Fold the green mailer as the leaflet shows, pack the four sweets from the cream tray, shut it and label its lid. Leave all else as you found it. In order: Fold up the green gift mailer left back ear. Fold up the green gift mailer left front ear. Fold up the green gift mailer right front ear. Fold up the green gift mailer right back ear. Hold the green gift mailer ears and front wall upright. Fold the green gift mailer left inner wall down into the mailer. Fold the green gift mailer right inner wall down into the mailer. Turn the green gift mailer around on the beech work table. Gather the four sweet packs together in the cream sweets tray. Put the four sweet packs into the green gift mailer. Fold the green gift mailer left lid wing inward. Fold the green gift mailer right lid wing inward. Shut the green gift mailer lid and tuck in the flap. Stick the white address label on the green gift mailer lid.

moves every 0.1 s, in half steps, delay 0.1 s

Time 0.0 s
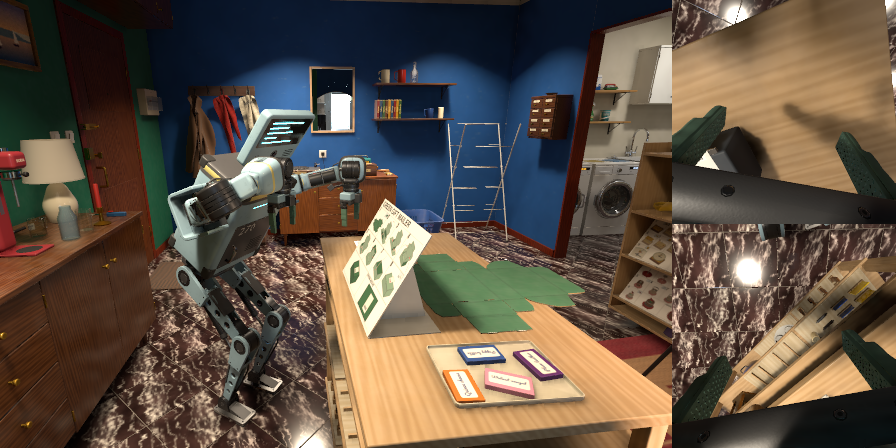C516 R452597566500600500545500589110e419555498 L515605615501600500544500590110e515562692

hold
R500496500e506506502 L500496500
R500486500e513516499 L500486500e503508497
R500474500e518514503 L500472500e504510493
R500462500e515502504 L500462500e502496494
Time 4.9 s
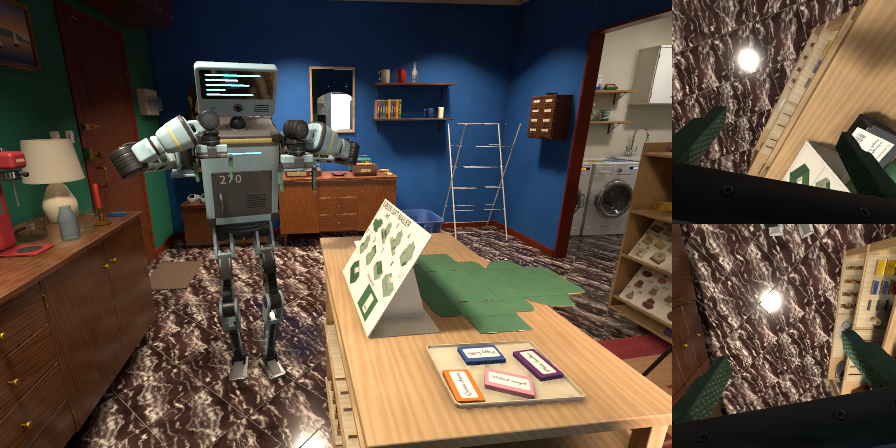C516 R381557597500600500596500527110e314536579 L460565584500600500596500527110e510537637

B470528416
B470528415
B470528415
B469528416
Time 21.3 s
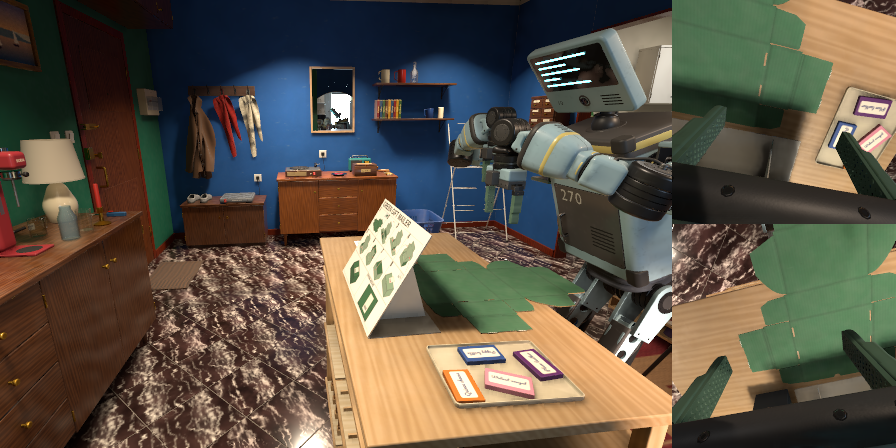C516 R634559562500600500504500400102e628535631 L609566486500600499519499402110e653535427

R489542518500564500500e526454549 L503536519494438500500e501458504
R491542516500562500492e525458542 L503536518494438500500e495478511
R492540514498562499500e518478532 L503534518496438499500e492500514
R490542514498562499491e512506524 L502540515496436499497e487512515
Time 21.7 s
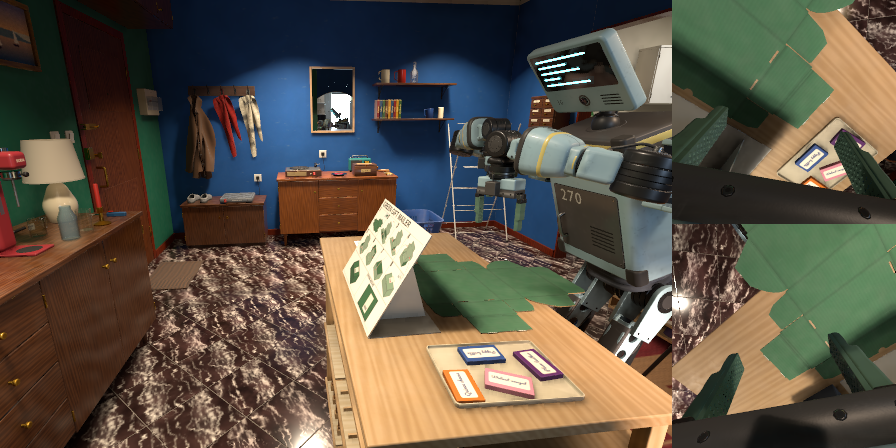C516 R632568565500600500456500410085e633527640 L610574490501600495562495422107e652530430

R490542514500562500500 L501538517494436498500
R490540514500562500492 L503534519494438500500
R491542516500564500500 L505536520496438501500
R492542514500562500491 L505536518496438501497
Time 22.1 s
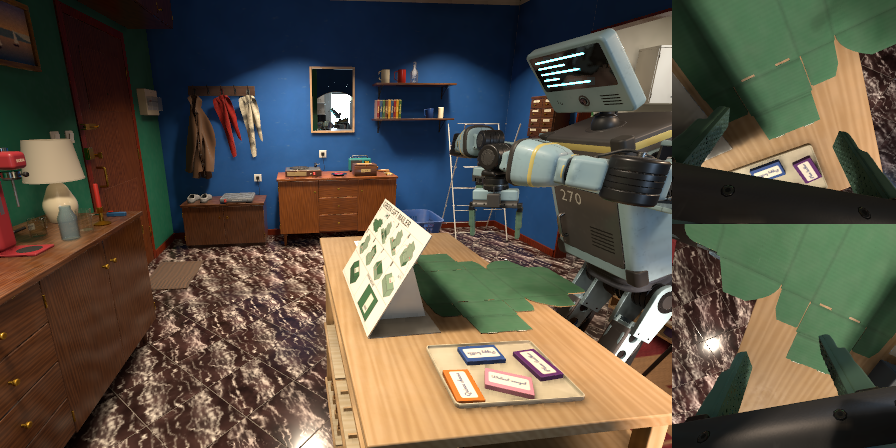C516 R630578568500600500419500441068e634531644 L610583494505600493592493461104e649533433

R490542514500562500500 L503538518494438498500
R490542514500562500492e508514515 L503536519494438498500
R490542514500562500500 L503536519494438500500
R492542514499562502491 L505536520494438500497
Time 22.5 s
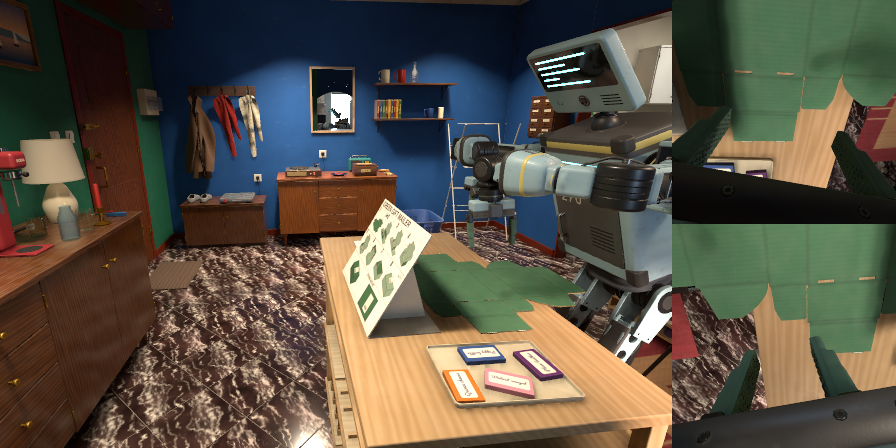C516 R628587571500600500401500485051e636535648 L611591499509599491599491508101e646537437

R492542514499562502500 L503536519496438501500
R492542514500564500492 L503536519496438501500
R490542514500562500500 L505536520496438499500e494512515
R490542514500562500491 L503538519494438498497
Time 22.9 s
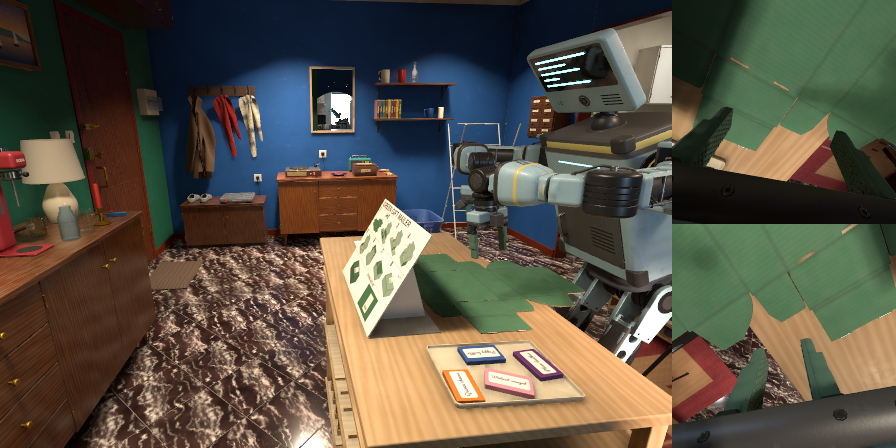C516 R626596575500600500405500532034e638540650 L612599503513599493585492553098e645541441

R490542514500562500500 L503536519494438500500
R489542516500562500492e507518510 L504538522494438500500
R491542516500564500500e509516511 L503536519496436501500
R492542514500564500492e509518511 L503536519496436499497
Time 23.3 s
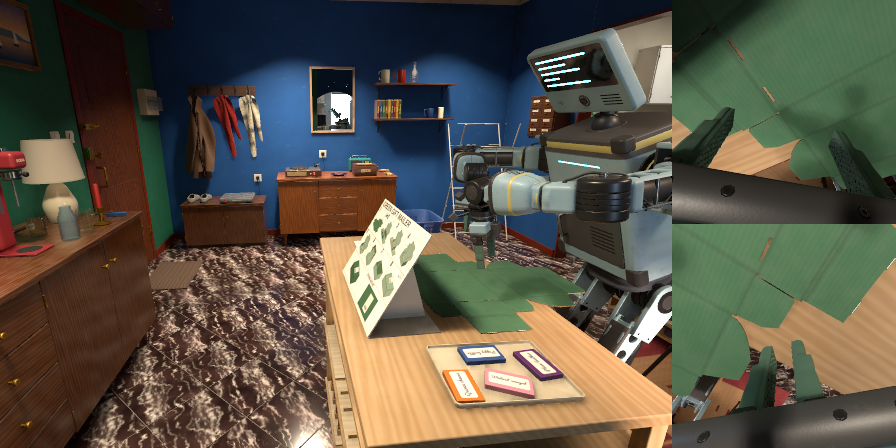C516 R624606578500600500431500573017e640544653 L612608507516599496550495586095e644545444

R490542514500562500500 L502534521496438499500
R490544514500562500492 L504538522494438498500
R490542514500562500500 L502536521494438500500
R492538512499558502500 L501534519494442500500
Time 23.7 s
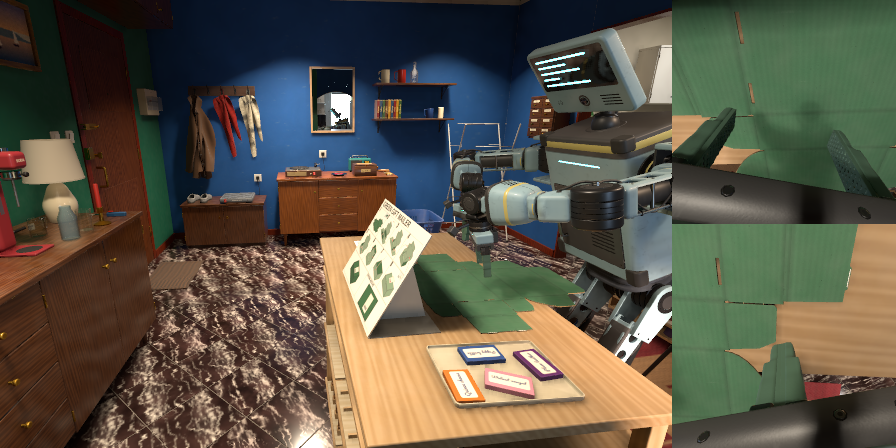C516 R622615581501600500473500596000e642549654 L613615512517598501504498600092e643550446

R496522507499536502500 L501522511496464501500
L501508504500488500497
R500500500 L500500500500500500497
hold
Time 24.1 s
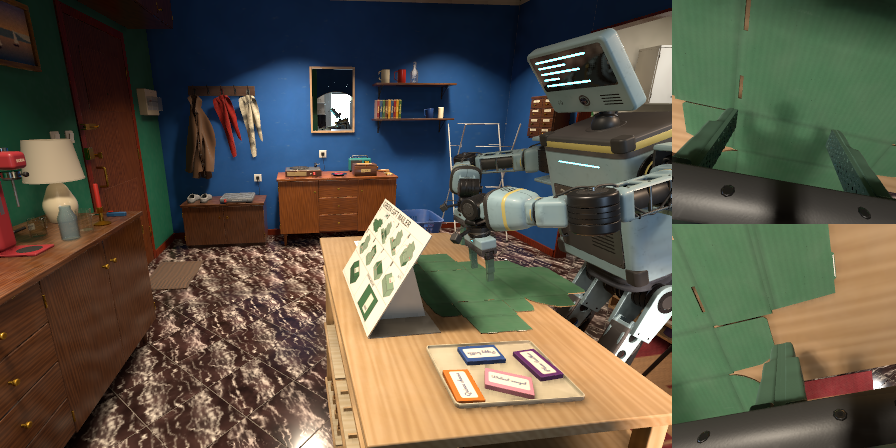C516 R621618582500600500489500599000e642551655 L613618514517598502488500599089e643552447

hold
hold
R500500500 L501524498
L501548496502500501500
L503560497
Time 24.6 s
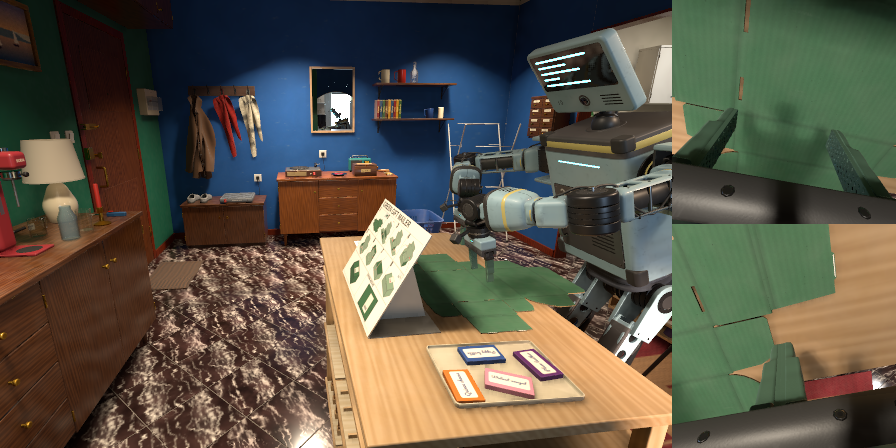C516 R621618582500600500488500599000e642551655 L613622513517598502489500599089e644555448

R500504500 L501556496
R500528500 L501544498
R501554502 L500530500
R503564503498500499500e501522496 L499524502
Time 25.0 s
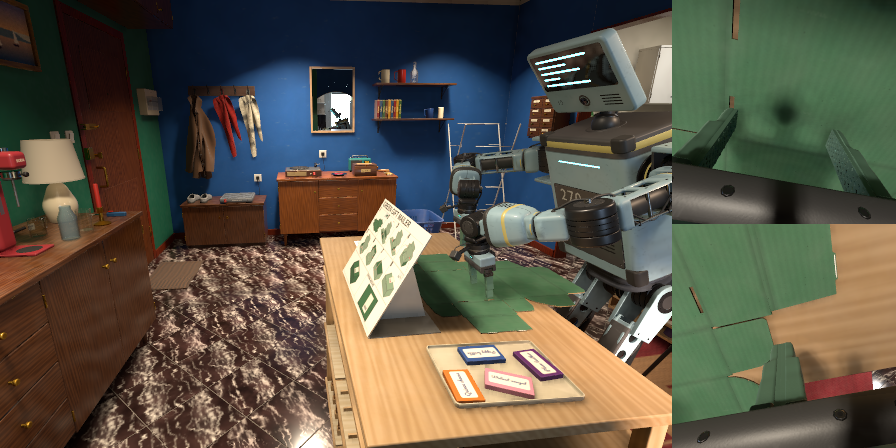C516 R621621582500600500488500599000e642553655 L613632513517598502488500599089e644559448

R503562503 L499528502
R501548498 L500530500
R497530495
R496514484
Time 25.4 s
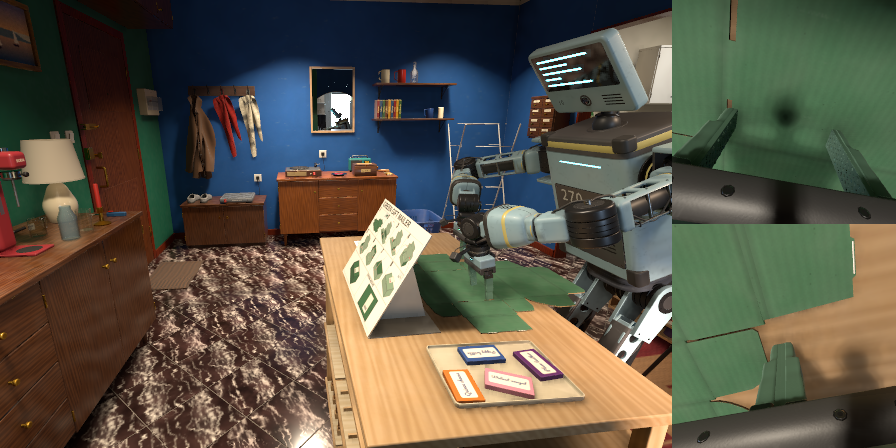C516 R622634582500600500488500599000e643558653 L613633513517599502488500599089e644560449

R498504477
R498500477498500499500
R495496488
R496484491
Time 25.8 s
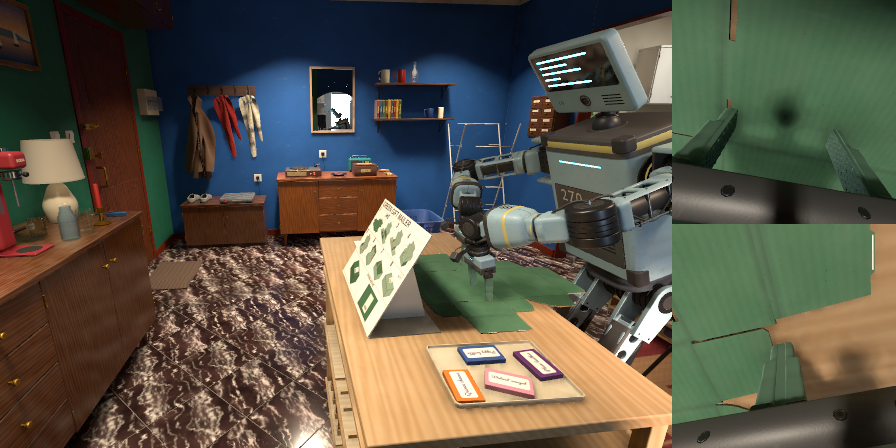C516 R623635580500600501488499599000e641559651 L613633513517599502488500599089e644560449

R495472488
R496464484
R497462481
R496466476
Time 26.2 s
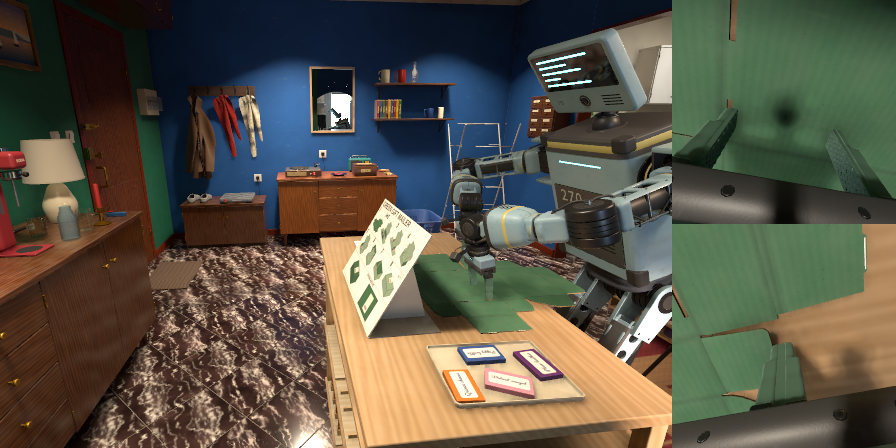C516 R623629579500600501489499599000e640556650 L613633513517599502488500599089e644560449

R497472474
R498474470
R499478468
R499488468
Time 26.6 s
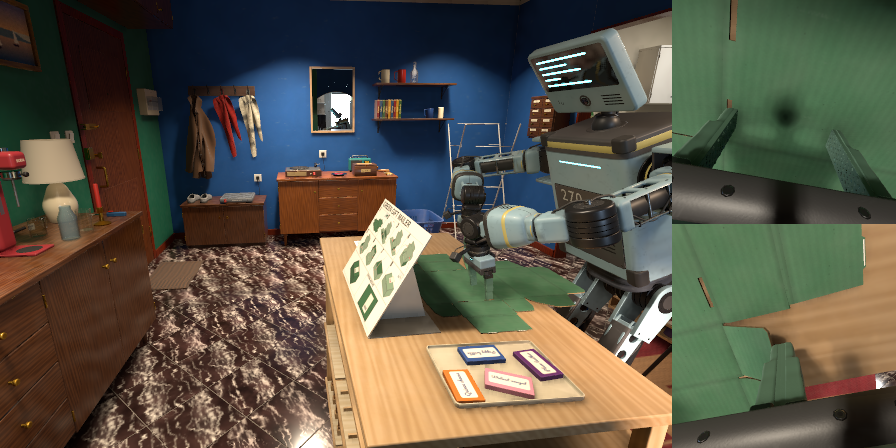C516 R623623576500600501489499599000e638555649 L613633513516599502488500599089e644560449

R499498468
R499508460e481502470
R500510454
R503508447
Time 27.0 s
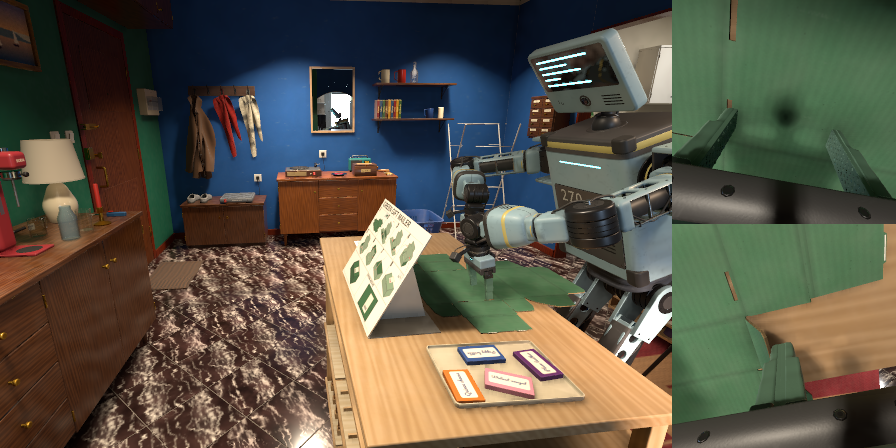C516 R624622569500600500488500599000e635555643 L613633513517599502488500599089e644560449

R504508441
R504516443
R502530449
R501540461
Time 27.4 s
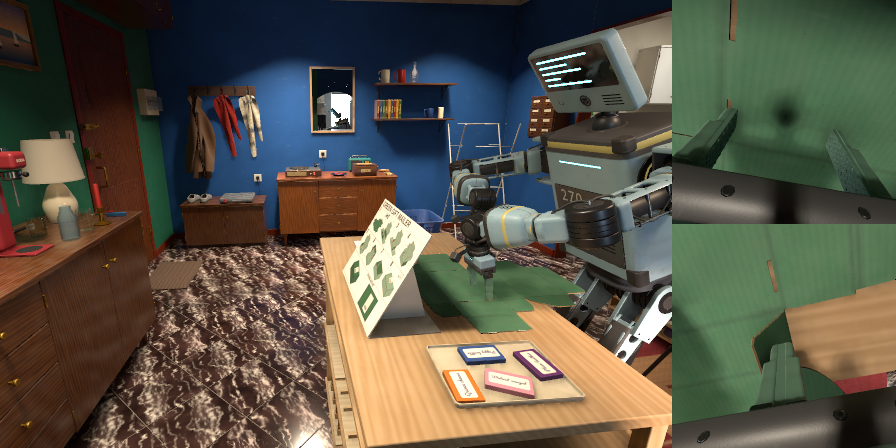C516 R625624557500600500488500599000e630558632 L613633513517599502488500599089e644560449

R499544473
R498536485
R498524493
hold
